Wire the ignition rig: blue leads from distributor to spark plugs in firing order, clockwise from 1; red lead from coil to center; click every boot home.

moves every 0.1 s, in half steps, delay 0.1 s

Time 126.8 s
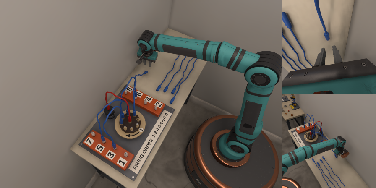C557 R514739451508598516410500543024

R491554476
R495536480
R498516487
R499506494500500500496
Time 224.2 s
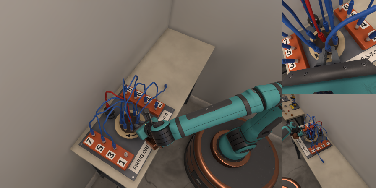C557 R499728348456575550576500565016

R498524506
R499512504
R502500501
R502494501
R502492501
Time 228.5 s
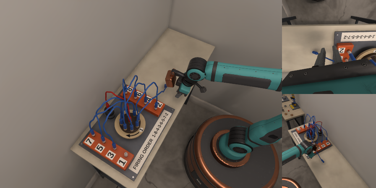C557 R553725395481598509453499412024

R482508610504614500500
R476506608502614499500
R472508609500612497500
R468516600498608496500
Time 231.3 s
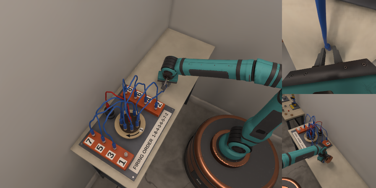C557 R542747421503598519401500514024

hold
R502498498500500500480
R502498500
hold
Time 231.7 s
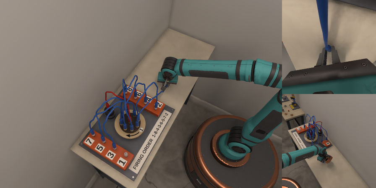C557 R543748421503598519401500514015

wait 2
R499470504500498500500
R495440505500494500500
R483400496498484500500
R471376481496472501500
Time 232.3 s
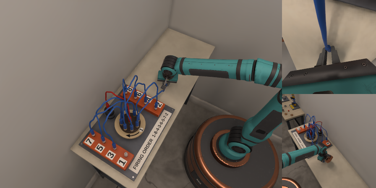C557 R541740422502598519401500510015

R458362462494462501500
R449360449494458500500
R444366438494456500500
R443372430492454499500
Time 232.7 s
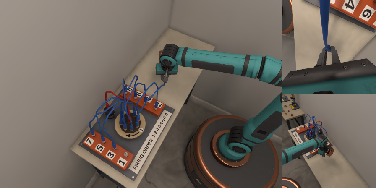C557 R534719416499599516401500490015

R440378423492452499500
R438382417492450498500
R437388409492450498500
R436394403493450497500
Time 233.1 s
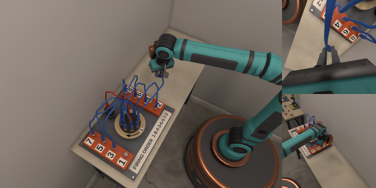C557 R524698402496599512408501461015

R433402396493450497500
R431408393495450497500
R431414387495448497500
R433422382494446495500
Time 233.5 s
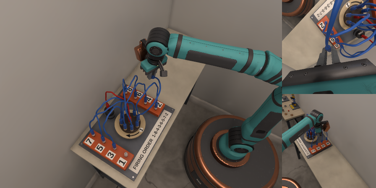C557 R512681385495600507424501436015

R435432378494442495500
R437442376495438494500
R441456371495430494500
R446470369496424493500
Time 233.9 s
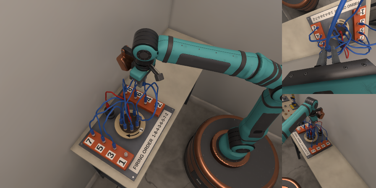C557 R499668361497600503456501410015

R453488372496416493500
R461504376497412492500
R469522382498408492500
R476538385499406488500
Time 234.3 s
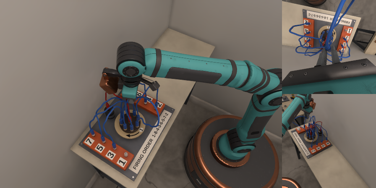C557 R492667342500600501500501400015

R479554392503408482500
R481568400509412475500
R481582412518420468500
R484594424527428462500
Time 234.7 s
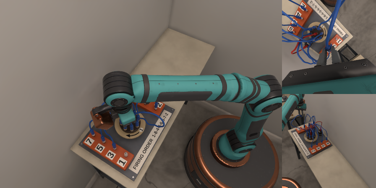C557 R488677323510599507552501415015

R486604436536438459500
R487614448544444459500
R491618462548450463500
R495620471546456468500
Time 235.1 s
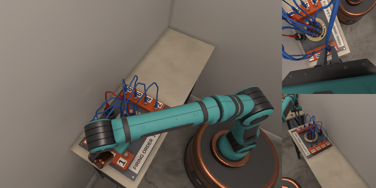C557 R485696312525590536581501441015

R502610489534468479500
R507596505523480487500
R511578517
R509566520
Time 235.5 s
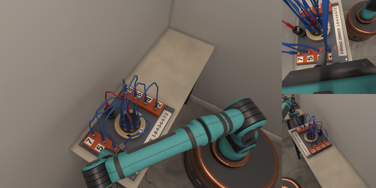C557 R485715310527577558590500457015

R507548515
R503532507
R503514503
hold
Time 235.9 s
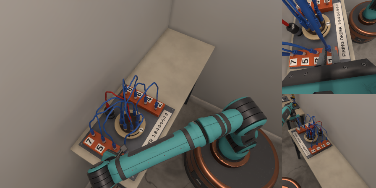C557 R486724311527576558591500458015

hold
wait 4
R502496504
hold
hold
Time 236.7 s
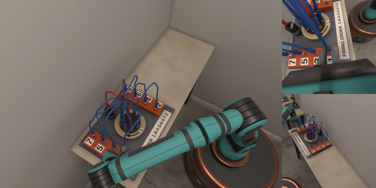C557 R486724312527577558591500458015

R503498503
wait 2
R503500501
R503504501
R503508501
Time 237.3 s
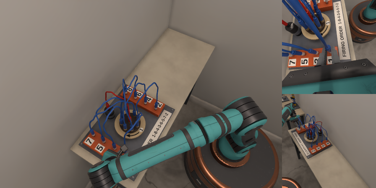C557 R486725312527577558591500458015

R501510502
R501510502
R501512502
R503512501
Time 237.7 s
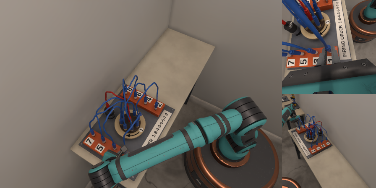C557 R486727312527577558591500458015

R503512501
R503510501
R503512501
R503514503
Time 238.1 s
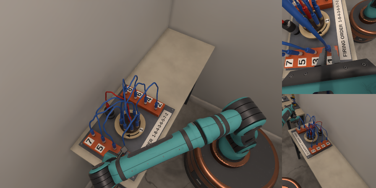C557 R486729312527576558591500458015

R503514503
R502516504
R503520505
R504518505
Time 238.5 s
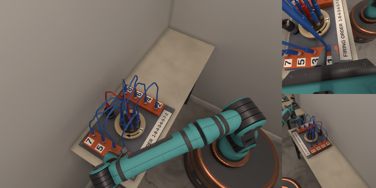C557 R486731312527576559591500458015

R505522506
R505526506
hold
hold
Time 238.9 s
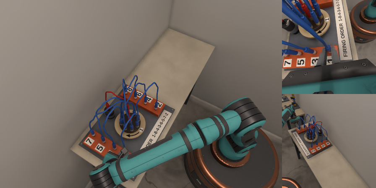C557 R486731312527576559591500458015

R501498502498500501500
hold
hold
hold
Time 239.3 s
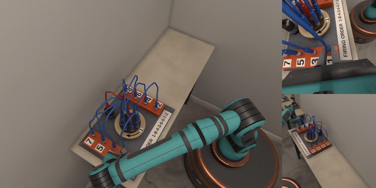C557 R486731312528576559591500458015

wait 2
R503498503497502503500
R503496503495502504500
hold
R504494503
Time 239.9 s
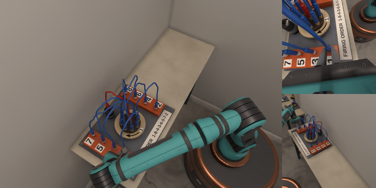C557 R486731312527577558590500457015

hold
hold
R503496501
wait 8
R503498501500500500510
R503498501500500500509
hold
hold
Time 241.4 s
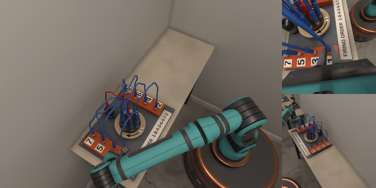C557 R486731312527577557590501457016

hold
hold
R497488495
R490472478
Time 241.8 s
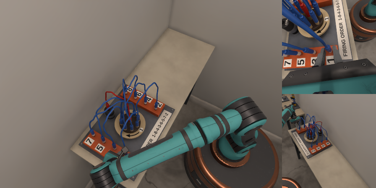C557 R486730312527577557590500457024

R484456461
R484448452
R494438450495500503510
R517424446489500505500
